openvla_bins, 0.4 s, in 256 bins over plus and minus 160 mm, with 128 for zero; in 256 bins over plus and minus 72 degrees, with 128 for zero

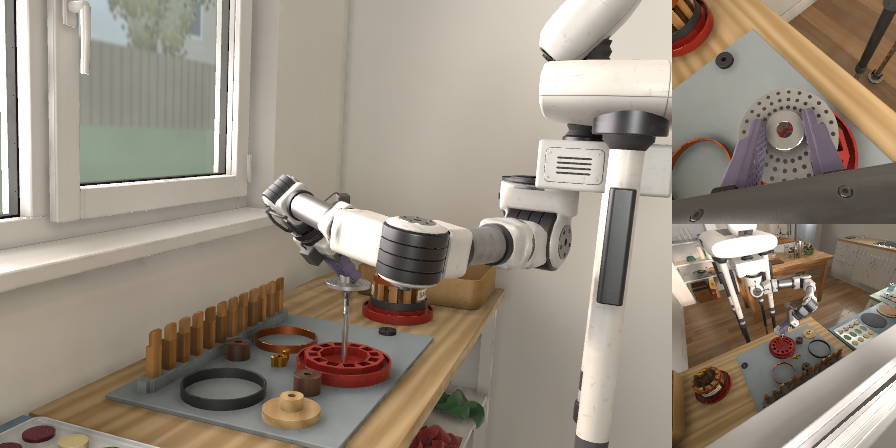R 23 99 1315, 52 67 53, 62 13 -78, 33. Base. Camera 494, 5 -99 -14

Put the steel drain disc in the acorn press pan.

127 151 131 128 128 128 0 128 128 128
